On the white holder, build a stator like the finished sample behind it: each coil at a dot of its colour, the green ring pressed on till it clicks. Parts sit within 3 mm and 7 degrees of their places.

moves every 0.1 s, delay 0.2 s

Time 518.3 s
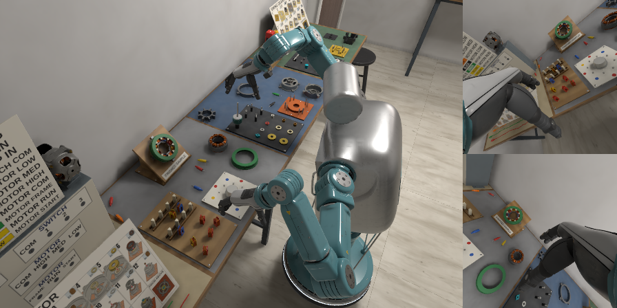C545 R514683509500600500406500535096t515488623i521606624m504606625e578657558 L512705390500600500594500465096t515512623i521394624m504394625e568709345

hold
Rm500498500
Ri498500500m500481499
Ri496500500m500456485
Ri495500500m501444462
Rm502457456
Ri498500500m502481467
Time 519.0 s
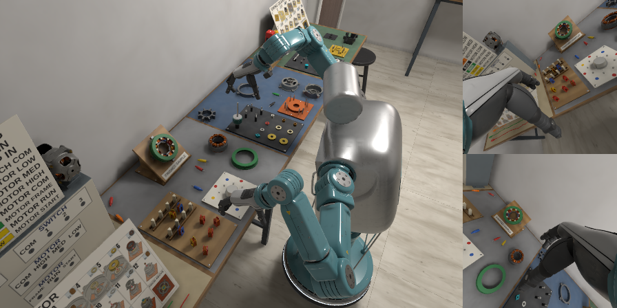C545 R514683509500600500406500535087t515488623i519605624m504574618e578657558 L512705390500600500594500465096t515512623i521394624m504394625e568709345

Rm501495486
Rm501499493
Rm500500495
R498504504
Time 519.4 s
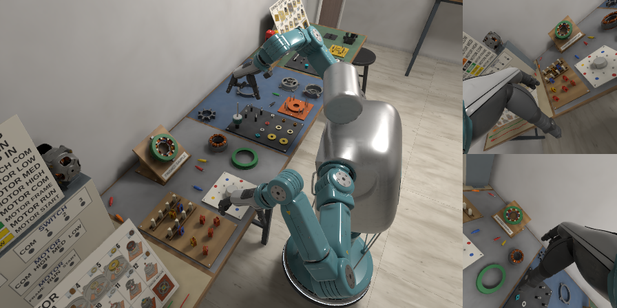C545 R514683509500600500406500535072t515488623i516605624m506544579e578657558 L512705390500600500594500465096t515512623i521394624m504394625e568709345

R494510511
R486520523500501500500
R479531535
R474540544500501500500
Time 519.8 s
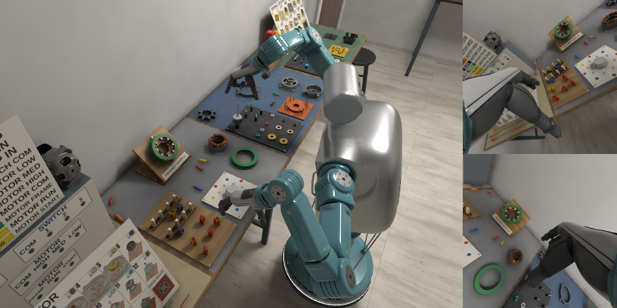C545 R512686513500600500406500535072t515488623i516605624m506544574e578659560 L512705390500600500594500465096t515512623i521394624m504394625e568709345

R473543547500501500500
R472543548500502500500e499526525
R472544548e499525521
R472544549500502500500
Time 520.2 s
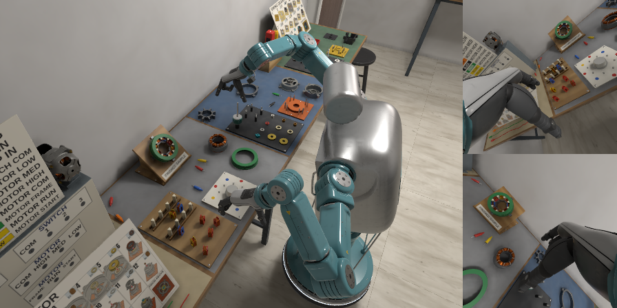C545 R501703531500600500407500537072t515488623i516605624m506544574e576669571 L512705390500600500594500465096t515512623i521394624m504394625e568709345

R471544549
R471543549500501501500
R472543548500501501500
R472543548500502501500e494526504
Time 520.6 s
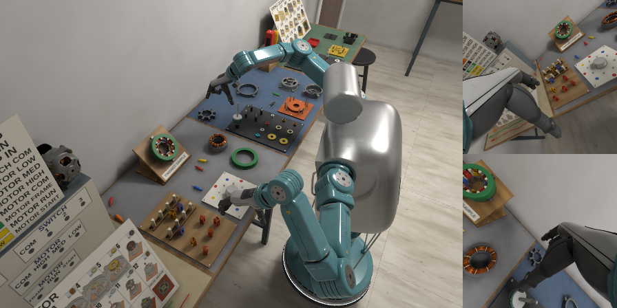C545 R489722552501600500408501539072t515488623i516605624m506544574e575681579 L512705390500600500594500465096t515512623i521394624m504394625e568709345

R472543547e489525498
R475538541501501501500
R480533533501501501500
R486525521500501501500
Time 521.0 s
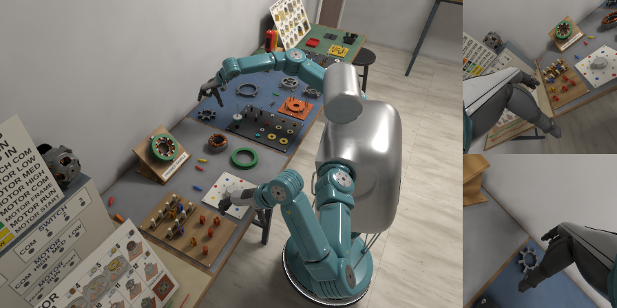C545 R478740572501600500409501541072t515488623i516605624m506544574e572693580 L512705390500600500594500465096t515512623i521394624m504394625e568709345

R493518510
R497510502
hold
R500500500
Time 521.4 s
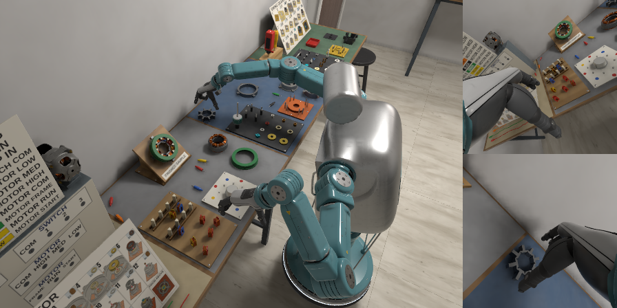C545 R473750580501600500409501542072t515488623i516605624m506544574e568701578 L512705390500600500594500465096t515512623i521394624m504394625e568709345

hold
hold
R500501500
R500505501
R500511502
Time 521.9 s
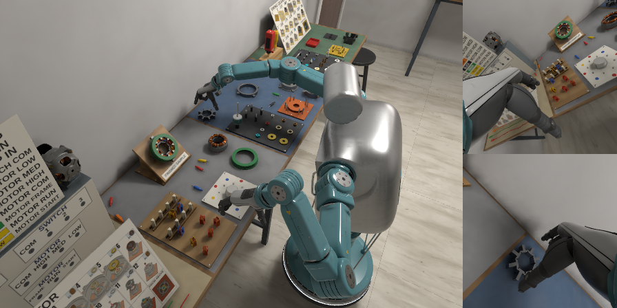C545 R473751580500600500409500542072t515488623i516605624m506544574e568701578 L512705390500600500594500465096t515512623i521394624m504394625e568709345

R500517502
R500521502
R500521501
R500520500t500503501i499498501
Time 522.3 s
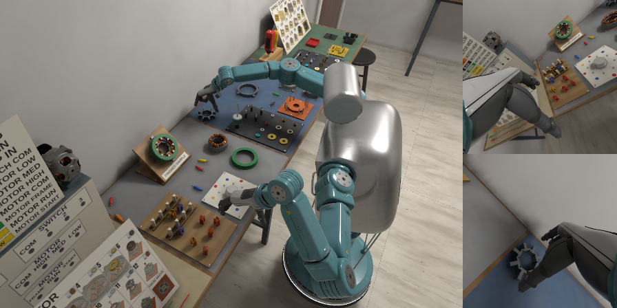C545 R473755581500600500409500542072t515488623i516605624m506544574e568703578 L512705390500600500594500465096t515512623i521394624m504394625e568709345

R499515500t500508501i499492501
R500511500i500492501
Rt500510502i500490502m500500499
R500502500t500519503i500482503m500500497
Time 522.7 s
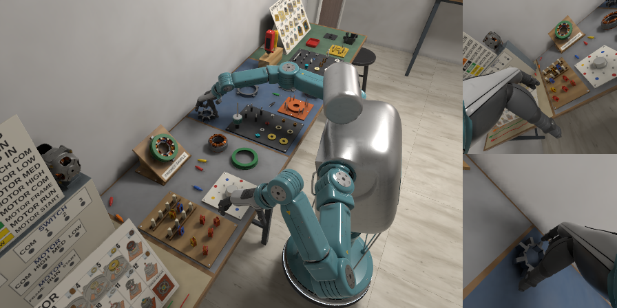C545 R473763581500600500409500542067t515491624i515602625m506544574e567708578 L512705390500600500594500465096t515512623i521394624m504394625e568709345

Rt501530503i501471503
Rt501532502i501470502m500500497
Ri502470501m500500497
Rt501532501m500500497
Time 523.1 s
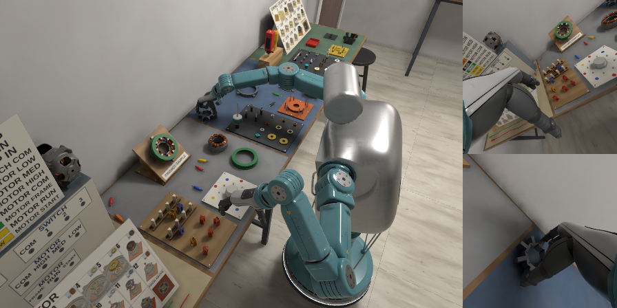C545 R473764581500600500409500542061t515495625i515597626m506544572e567708578 L512705390500600500594500465096t515512623i521394624m504394625e568709345

R500501500m500500497
R500496500m500500497e500494500
R500489500
R500474500m500500497
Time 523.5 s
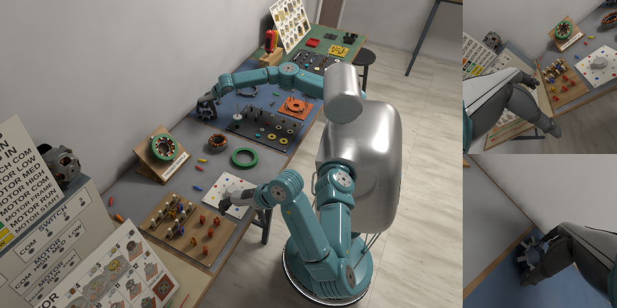C545 R473764581500600500409500542060t515495625i515597626m506544568e567708578 L512705390500600500594500465096t515512623i521394624m504394625e568709345

R501461500
R504456500
R510459500m500501498
R522468502e520480518
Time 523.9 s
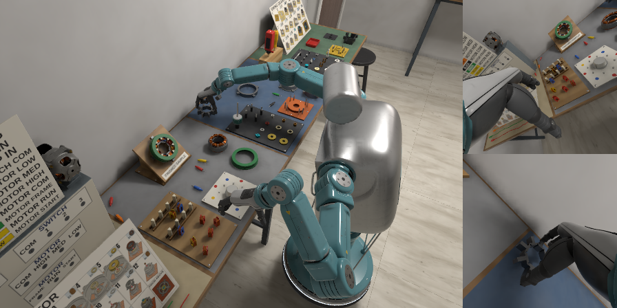C545 R473755581500600500409500542060t515496625i516597626m506544565e568703578 L512705390500600500594500465096t515512623i521394624m504394625e568709345

R534478503e531482527
R547488504e539487533
R555493503
R558495501
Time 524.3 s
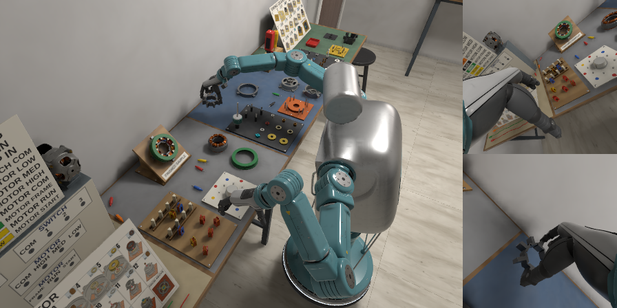C545 R481741582500600500409500542060t515496625i516597626m506545563e576695586 L512705390500600500594500465096t515512623i521394624m504394625e568709345

R558495499
R558496496e547500521
R559497493e547500517
R558496491e545502513
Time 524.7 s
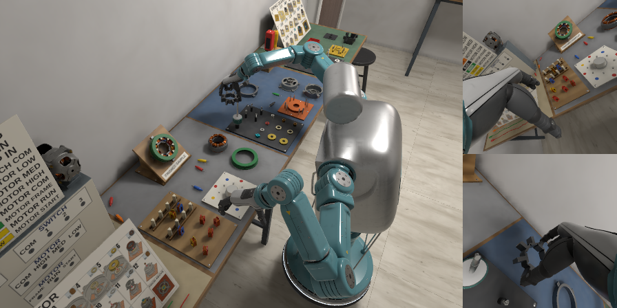C545 R505739582499600500409499542060t515496625i516597626m506545563e597693599 L512705390500600500594500465096t515512623i521394624m504394625e568709345

R556496491t502531501
R551497492
R545498493
R535498494
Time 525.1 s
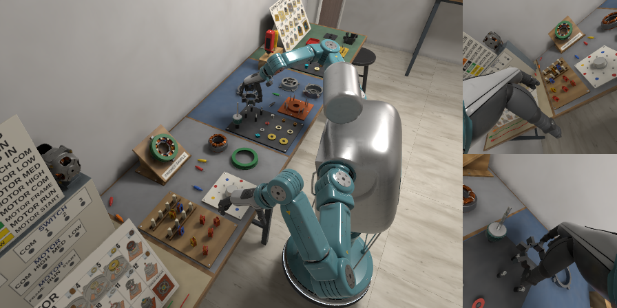C545 R530737579499600500409499542060t515496625i516597626m506545563e617695605 L512705390500600500594500465096t515512623i521394624m504394625e569709345

R527498495
R519499497
R512498498
hold
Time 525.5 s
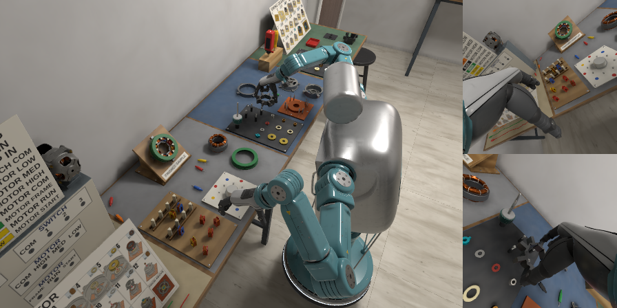C545 R545737576499600500409499542060t516496625i516597626m506545563e629698606 L512705390500600500594500465096t515512623i521394624m504394625e569709345

hold
hold
hold
B500501500
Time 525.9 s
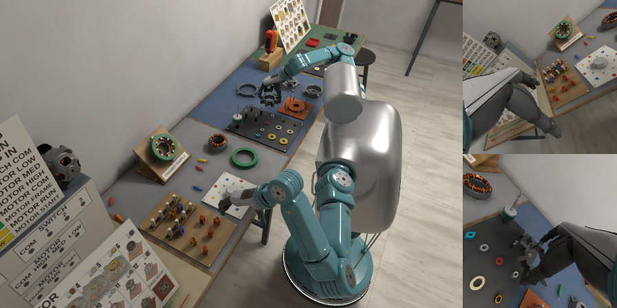C545 R549736576500600500409500542060t516496625i516597626m506545563e632699606 L512705390500600500594500465096t515512623i521394624m504394625e569709345

B501507502
B502520505
B503534509
B504546512
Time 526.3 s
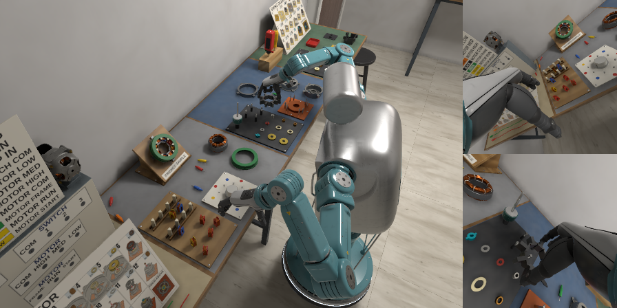C545 R547737574500600499409500541060t516496625i516597626m506545563e631699605 L512705388500600500594500465096t515512623i521394624m504394625e568709344

B505553514
R500499499 B505558514
B505558515
B505555514
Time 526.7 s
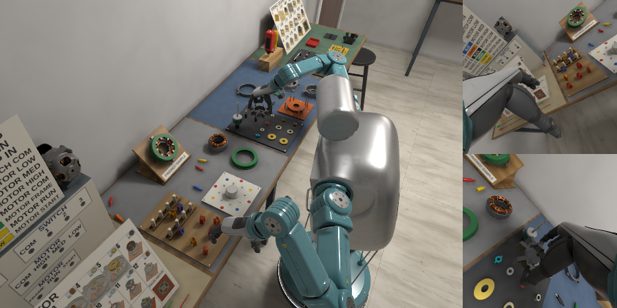C545 R534736551500600500407500538060t516496625i516597626m506545563e618699588 L506705364500600500595500469096t515512623i521394624m504394625e564709325

B505548513
B504538510
B502526507
B501513503
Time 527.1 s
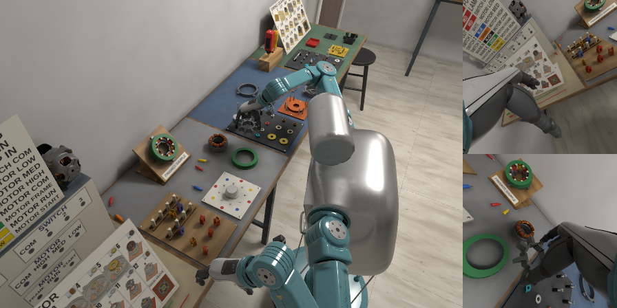C545 R520736525500600500406500534060t516496625i516597626m506545563e602699565 L500705337500600500596500473096t515512623i521394624m504394625e560709299

hold
hold
hold
hold
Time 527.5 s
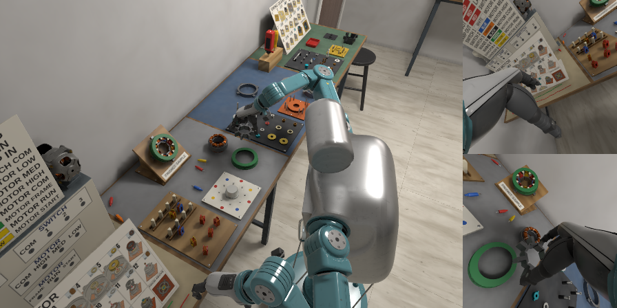C545 R518736520500600500406500533060t516496625i516597626m506545563e597699558 L499705331500600500596500474096t515512623i521394624m504394625e559709292

hold
hold
R499500494
R497501486500501500500
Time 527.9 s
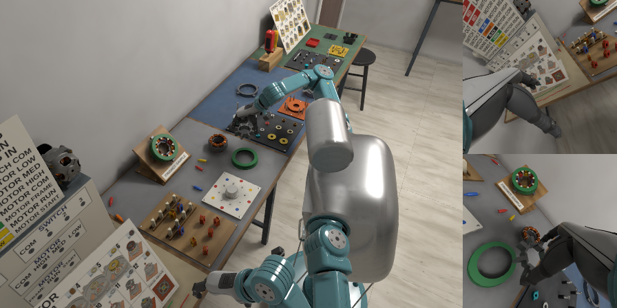C545 R518736520500600500406500533060t516496625i516597626m506545563e598699558 L499705332500600500596500474096t515512623i521394624m504394625e559709292

R494503473500502500500
R492505462500503500500
R490507451500504500500
R488508445500505500500e436478476
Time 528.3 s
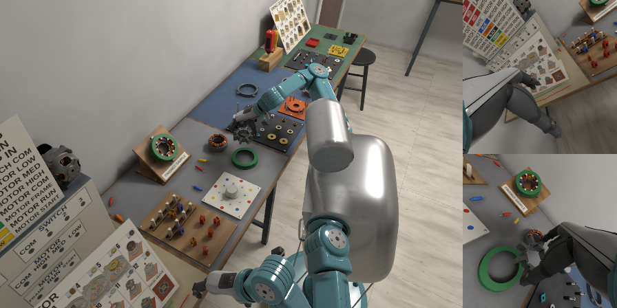C545 R516738512500600500406500535060t516496625i516597626m506545563e592697558 L499705332500600500597500474096t515512623i521394624m504394625e559709292

R488508442500505500500e433477465
R488508442500505500500
R488508442500505500500
R488508443500505500500
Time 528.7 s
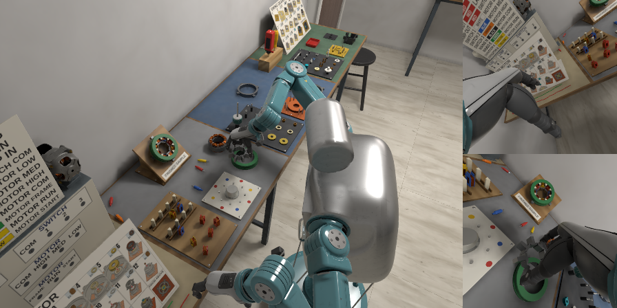C545 R511741489500600500409500542060t516496625i516597626m506545563e566689548 L499705331500600500597500474096t515512623i521394624m504394625e559709292

R490507449500504501500
R491506456499503501500e468498455
R493507466499503500500e477500463
R495508475e484503473
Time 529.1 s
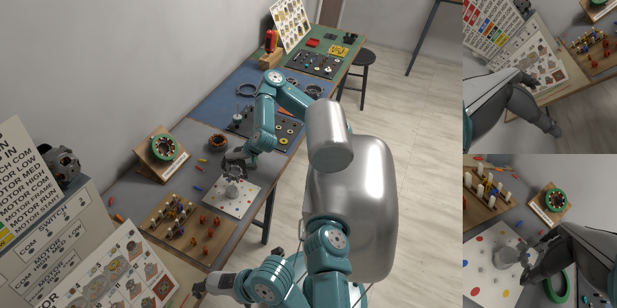C545 R506745466500600500412500548060t516496625i516597626m506545563e543686527 L499705331500600500597500474096t515512623i521394624m504394625e559709292

R498509487500501500500e491504485
R499508495e496503494
hold
hold
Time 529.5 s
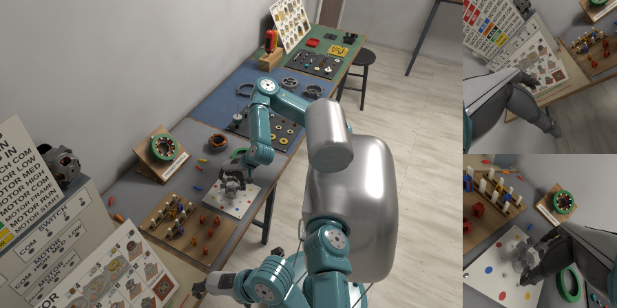C545 R504749457500600500414500550060t516496625i516597626m506545563e535687515 L499705331500600500596500474096t515512623i521394624m504394625e559709292

hold
hold
hold
hold
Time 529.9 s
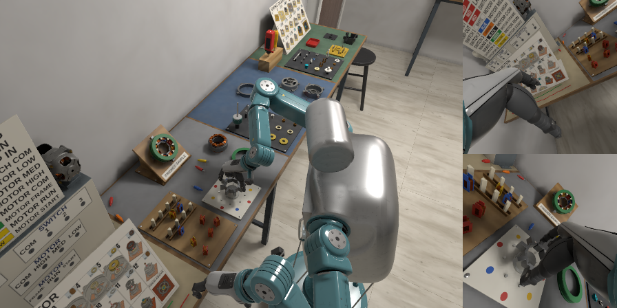C545 R504750456500600500414500550060t516496625i516597626m506545563e535688515 L499705331500600500596500474096t515512623i521394624m504394625e559709292

R500501501
R500503502
R500505501
R500507500
R500510500
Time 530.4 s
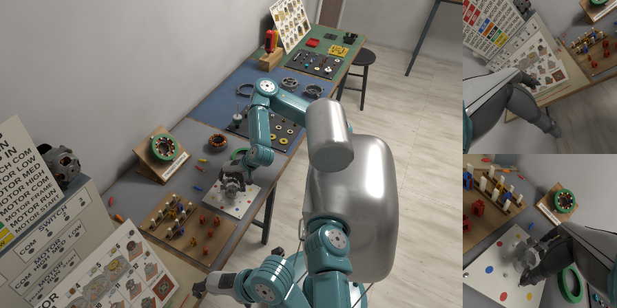C545 R504751457500600500414500550060t516496625i516597626m506545563e535688515 L499705331500600500596500474096t515512623i521394624m504394625e559709292

R500513500
R500514500
R500512500
R500509500
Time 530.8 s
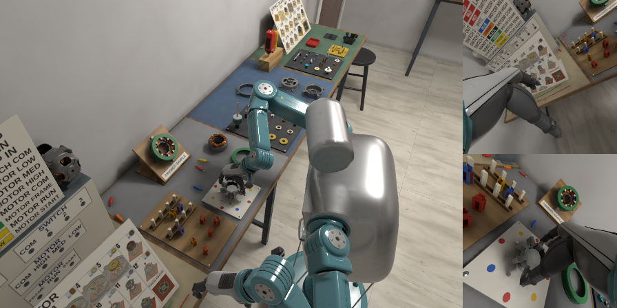C545 R504756457500600500413500550060t516496625i516597626m506545563e534691515 L499705331500600500597500474096t515512623i521394624m504394625e559709292

R500506500
R500503500
hold
hold
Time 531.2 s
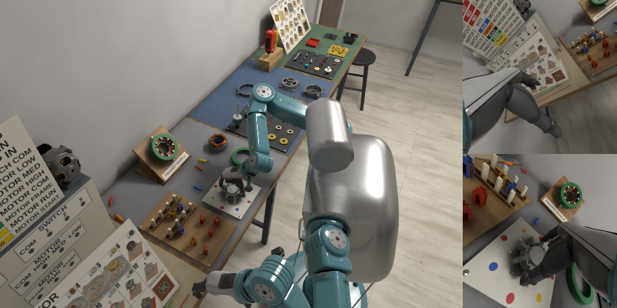C545 R504760457500600500414500550061t516495625i515597626m506545563e533694515 L499705331500600500596500474096t515512623i521394624m504394625e559709292

R500501500t500516502i500485502
Rt500499500i500499500
R500500500i500501500
Rt500499500i500501500
Rt500499500i500501500
Rt500499500i500501500
Rt500496499i500505499m500499504
Rt500496499i500506498m500500506
Ri500504499m500500506
Rm500500506
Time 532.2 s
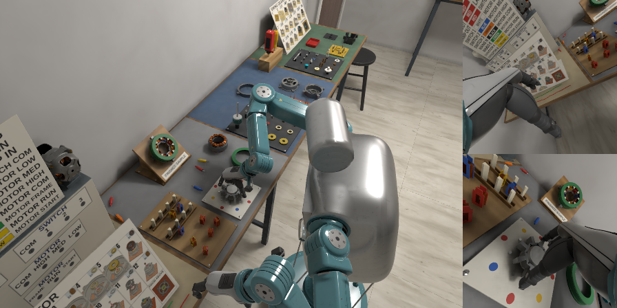C545 R504760457500600500414500550068t516490624i515603625m506544565e533694515 L499705331500600500597500474096t515512623i521394624m504394625e559709292

Rm500499505
Rm500499504
hold
hold
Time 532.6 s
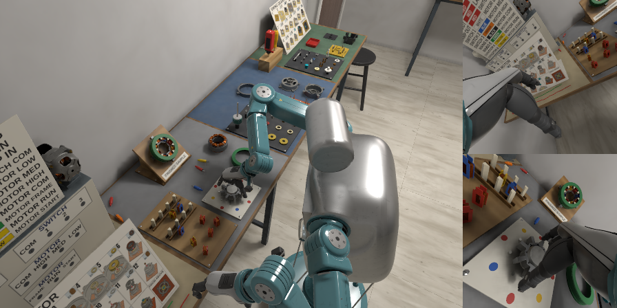C545 R504760457500600500414500550072t516488623i515606624m506544572e533694515 L499705331500600500596500474096t515512623i521394624m504394625e559709292

Rm500500501
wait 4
L500501501
L500502501501501500500e499503500
L500503501e498505500
L500504502502501500500e499506500
L500504503502502499500e499505500
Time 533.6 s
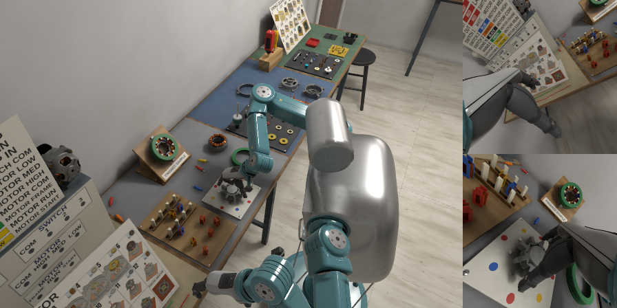C545 R504760457500600500414500550072t516488623i515606624m506543574e533694515 L499705332500600501596500473096t515512623i521394624m504394625e559709292

L500505504502502499500e498506499
L500506505502503499500e497506500
Re501495499 L500506506503503500500e497508501
L500507507503503500500e496511502
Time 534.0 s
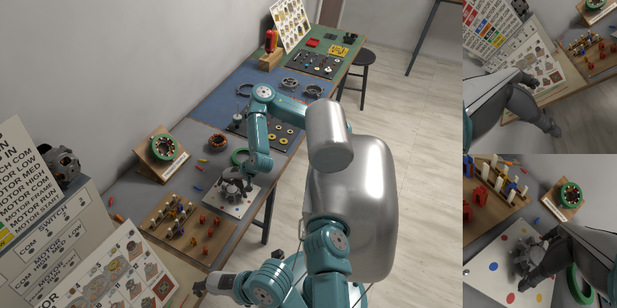C545 R504760457500600500413500550072t516488623i515606624m506543574e533694515 L499707333501600503596500471096t515512623i521394624m504394625e558712292

L499507508503504500500e496508502
L499508510503505499500e495508502
L499507511504506499500e492510503
L499507513504506500500e492511503
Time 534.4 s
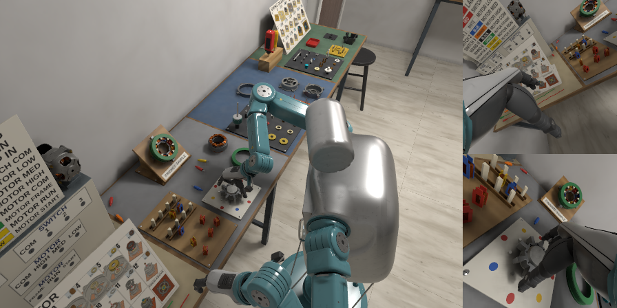C545 R504760457500600500414500550072t516488623i515606624m506543574e533693515 L499710336502600507594501466096t515512623i521394624m504394625e557715293

L498506514504506500500e491511503
L498506516503507500500e488510504
L498506518503508500500e488510504
R500499500 L499505519503509500500e487509505
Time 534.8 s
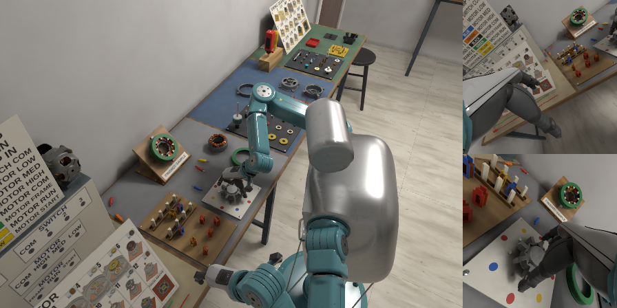C545 R504760457500600500414500550072t516488623i515606624m506543574e533693515 L498713342503599512591502458096t515512623i521394624m504394625e554720294

L500504520503509500500e485508506
L499503522503509501500e485507506
L499502523502510501500e484506506
L501501523501510501500e482504507
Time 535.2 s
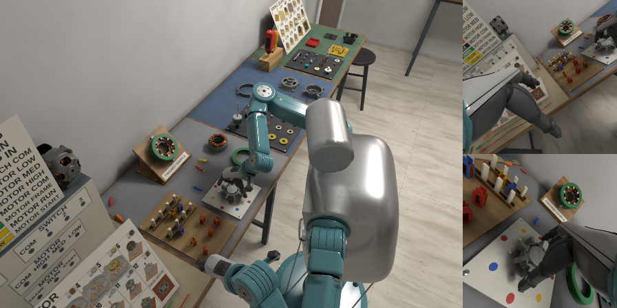C545 R504759457500600500414500550072t516488623i515606624m506543574e533693514 L498715350505599516585504447096t515512623i521394624m504394625e548723296

L502500523501510501500e482504507
L502500523501511502500e484500507
L503499522500511502500e484499507
L504499522499510502500e482499508
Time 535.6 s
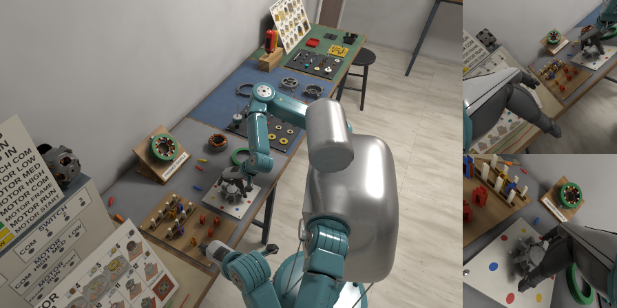C545 R504760457500600500414500550072t516488623i515606624m506543574e533693515 L498716360506598517576507435096t515512623i521394624m504394625e540725299

L504499521499509502500e483497508
L504498520498509502500e484495507
L505498519498509502500e485493507
L505498517498509502500e486492508
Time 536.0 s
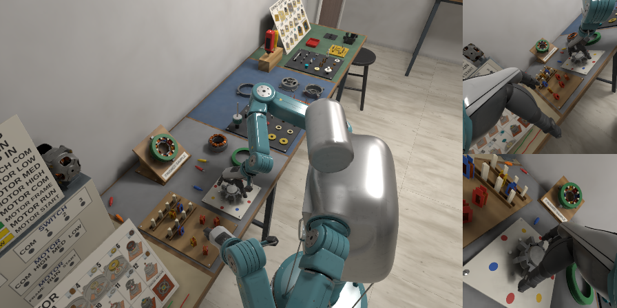C545 R504760457500600500414500550072t516488623i515606624m506543574e533693515 L500715369505599515565508424096t515512623i521394624m504394625e534724302

L505499515497508502500
L505499514497507502500
L505499513497506502500e490491505
L505499511497506502500e493490503
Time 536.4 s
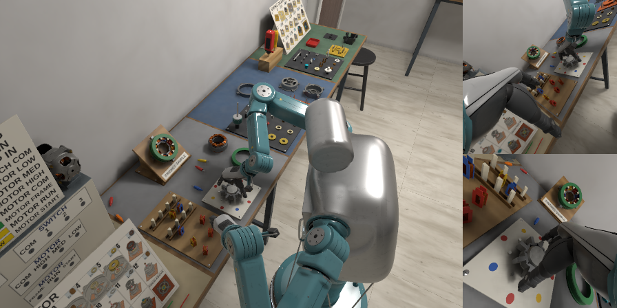C545 R504759457500600500414500550072t516488623i515606624m506543574e533693514 L502714376504599509555506416096t515512623i521394624m504394625e528720304

L505499509497505501500e494490503
L504499508498504501500e495492503
L503499506498504501500e496493502
L503500505498503501500e496493503
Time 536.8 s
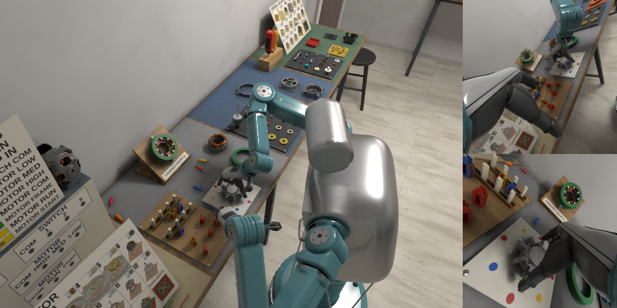C545 R504759457500600500414500550072t516488623i515606624m506543574e533693515 L504714381502600504547503412096t515512623i521394624m504394625e524716307

L502500504498502501500e497495502
L502500503499502501500e498496502
L501500501499501501500e499497501
L500500500e500498500
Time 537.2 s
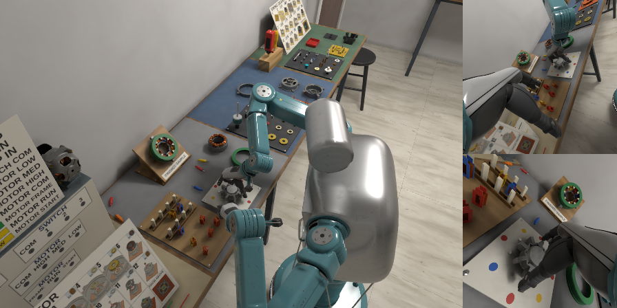C545 R504759457500600500414500550072t516488623i515606624m506543574e533693515 L505714383501600501543500410096t515512623i521394624m504394625e522713308

L500499500500500500500
hold
hold
hold
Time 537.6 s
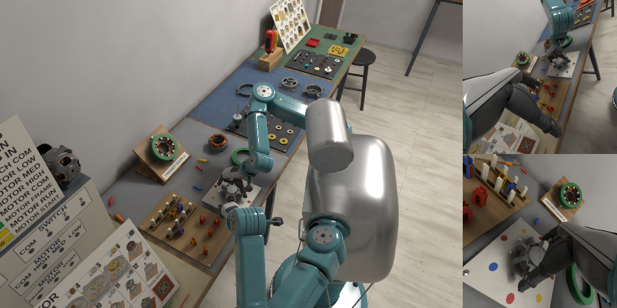C545 R504759457500600500413500550072t516488623i515606624m506543574e533693515 L505714384500600500542500409096t515512623i521394624m504394625e522713308

Li499500500m500504500
Li498500500m500524497
Li496500500m501551480
Li495500500m502555456
Lm501536456
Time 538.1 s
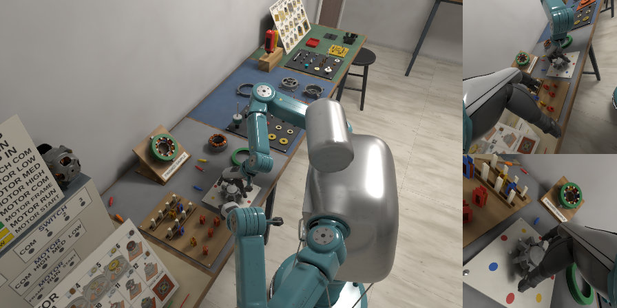C545 R504760457500600500414500550072t516488623i515606624m506543574e533693515 L505714384500600500542500409096t515512623i520394624m504409624e522713308

Lm501513472
Lm501503491
Lm501501495
Lt500499501i500503501
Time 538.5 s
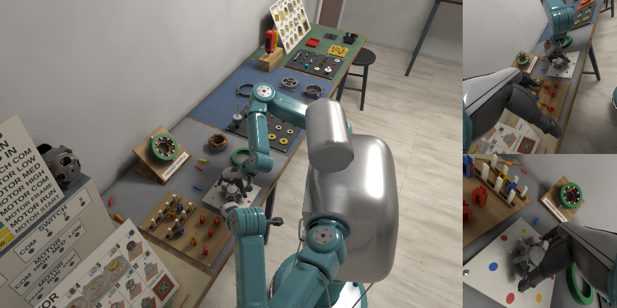C545 R504760457500600500414500550072t516488623i515606624m506543574e533693515 L505714384500600500542500409071t515512623i516396624m506456579e522713308

R500494500 L498502501500497500500t500493501i500508501m500500497
R501485500 L495505502500493500500t500488502i500513501
R502474506 L493507504500490500500t500487501
R503466514 L492508505500487500500t500489501
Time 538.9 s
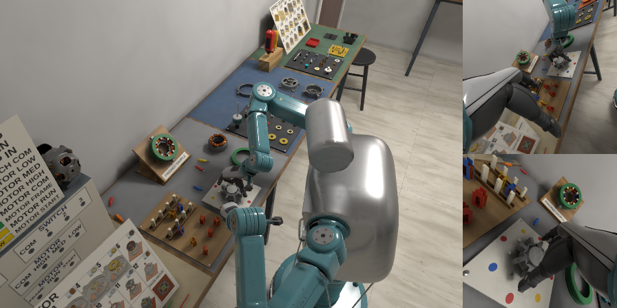C545 R504758457500600500414500550072t516488623i515606624m506543574e533692515 L505714384500600500545500411065t515509623i515403626m506456575e522713308

R506470529 L488511506500482500500i500506499
R509480544 L485515507500477500500t500496498i500510499
R512487555e542496551 L483517509500474500500t500493499i500511500
R513490560e550501551 L482517510500473501500t500491500i500511500
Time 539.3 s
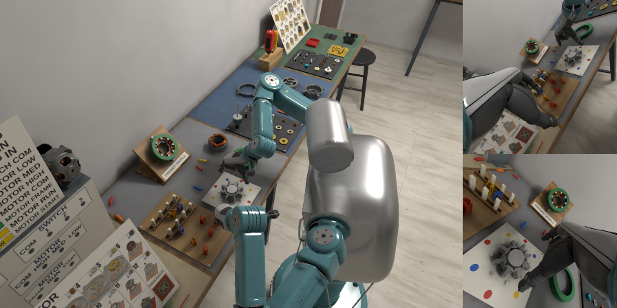C545 R506746466500600500413500550072t516488623i515606624m506543574e539686522 L500719386500600500564500423047t515496625i516413626m506456575e521713309

R513491561e556507549 L481517509500472501500t500489500i500512500
R513491561e561511543 L481517509500471500500t500489500i500511500e483497517
R513491560 L481517510500471500500t500491500i500505500e484489516
R513491558 L481518510500471501500t500491500i500504500e484486517
